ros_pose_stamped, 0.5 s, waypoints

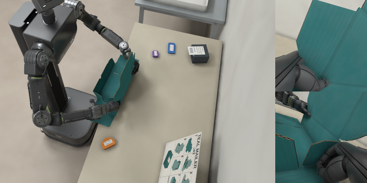R 440 -116 816, -8 40 -92, 68 69 24, 0, tips 15 44 97, 17 50 103, 3 52 103, -11 55 102, -23 57 92. L 489 124 885, 14 -93 -33, -98 -9 -15, 0, tips 13 -31 103, 18 -40 105, 4 -40 104, -10 -39 102, -22 -39 92. Base. Camera 795 -928 2373, -13 52 -84, 95 32 6
right_pose: {position: {x: 0.4405, y: -0.1156, z: 0.8157}, orientation: {x: -0.354, y: -0.912, z: -0.174, w: 0.109}}
right_gripper: {position: 0.0000}
right_thumb: {thumb_x: 0.0147, thumb_y: 0.0438, thumb_z: 0.0973}
right_index: {index_x: 0.0175, index_y: 0.0502, index_z: 0.1030}
right_middle: {middle_x: 0.0033, middle_y: 0.0519, middle_z: 0.1030}
right_ring: {ring_x: -0.0107, ring_y: 0.0552, ring_z: 0.1017}
right_little: {little_x: -0.0231, little_y: 0.0575, little_z: 0.0920}
left_pose: {position: {x: 0.4892, y: 0.1244, z: 0.8848}, orientation: {x: 0.573, y: -0.582, z: 0.466, w: 0.341}}
left_gripper: {position: 0.0000}
left_thumb: {thumb_x: 0.0133, thumb_y: -0.0310, thumb_z: 0.1031}
left_index: {index_x: 0.0178, index_y: -0.0405, index_z: 0.1049}
left_middle: {middle_x: 0.0042, middle_y: -0.0399, middle_z: 0.1036}
left_ring: {ring_x: -0.0102, ring_y: -0.0389, ring_z: 0.1019}
left_little: {little_x: -0.0225, little_y: -0.0389, little_z: 0.0916}
base: {forward: 0.0000, left: 0.0000, turn_left: 0.000}

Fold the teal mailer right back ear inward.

right_pose: {position: {x: 0.4471, y: -0.0727, z: 0.8133}, orientation: {x: -0.446, y: -0.878, z: -0.163, w: 0.050}}
right_thumb: {thumb_x: 0.0143, thumb_y: 0.0452, thumb_z: 0.0984}
right_index: {index_x: 0.0176, index_y: 0.0449, index_z: 0.1025}
right_middle: {middle_x: 0.0032, middle_y: 0.0476, middle_z: 0.1032}
right_ring: {ring_x: -0.0107, ring_y: 0.0512, ring_z: 0.1017}
right_little: {little_x: -0.0231, little_y: 0.0525, little_z: 0.0920}
left_pose: {position: {x: 0.4888, y: 0.1233, z: 0.8794}, orientation: {x: 0.576, y: -0.581, z: 0.463, w: 0.341}}
left_gripper: {position: 0.0001}
left_thumb: {thumb_x: 0.0113, thumb_y: -0.0592, thumb_z: 0.0889}
left_index: {index_x: 0.0148, index_y: -0.0186, index_z: 0.0919}
left_middle: {middle_x: 0.0042, middle_y: -0.0280, middle_z: 0.0957}
left_ring: {ring_x: -0.0092, ring_y: -0.0359, ring_z: 0.1009}
left_little: {little_x: -0.0215, little_y: -0.0378, little_z: 0.0906}
